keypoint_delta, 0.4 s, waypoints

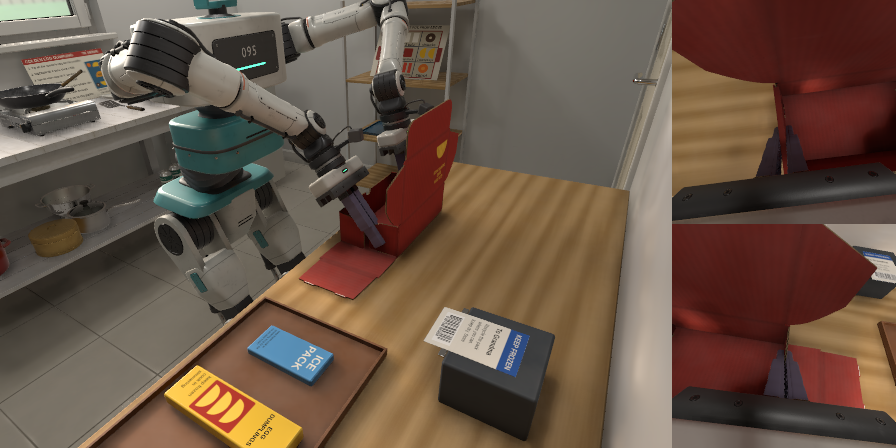R 63 445 710, 52 79 -33, -54 0 -84, 2. L 165 448 920, 22 96 -15, -55 0 -84, 9. Base. Camera 480, -3 50 87, 100 5 0

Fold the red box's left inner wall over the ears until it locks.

R499505502500497496505497503 L502508499501500506495500498 B500500500
